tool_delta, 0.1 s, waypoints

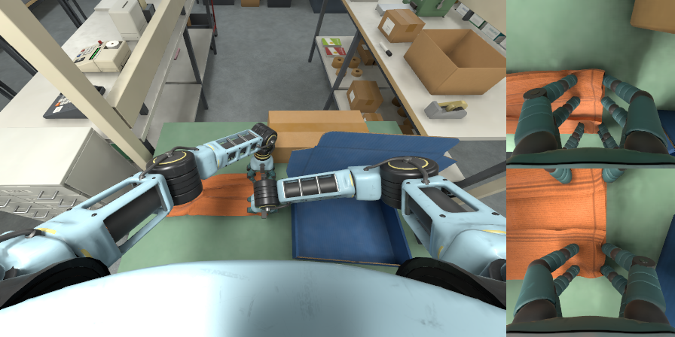R 34 676 222, 0 98 17, 100 0 -1, 30, tips 18 -23 131, 19 23 131, -19 23 131, -19 -25 131. L 31 676 344, -1 99 -17, 100 1 0, 33, tips 19 23 131, 19 -26 131, -19 -24 131, -19 25 131. Base. Head 0 60. Camera 695, 0 87 50, 100 0 0

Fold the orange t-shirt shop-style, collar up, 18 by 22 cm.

R499497502500500499485t500508500i500492500m500492500r500507500 L500496503500499501487t500492500i500506500m500506500r500494500 B500500500 E499500
